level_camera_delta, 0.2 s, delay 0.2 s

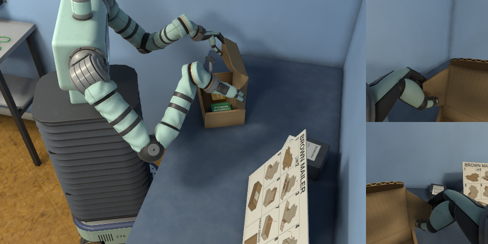R 150 998 1137, 41 77 49, 76 0 -65, 26, tips 13 20 105, 16 60 105, 5 57 105. L 119 999 1415, 51 76 -39, -61 0 -80, 26, tips 14 -21 105, 17 -62 105, 3 -58 105. Base. Camera 1173, -3 70 71, 100 4 0

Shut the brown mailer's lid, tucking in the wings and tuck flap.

R499491485501473500553t500471499i502525500m499530500 L495492514500527500553t499529499i501474499m500471500 B500500500
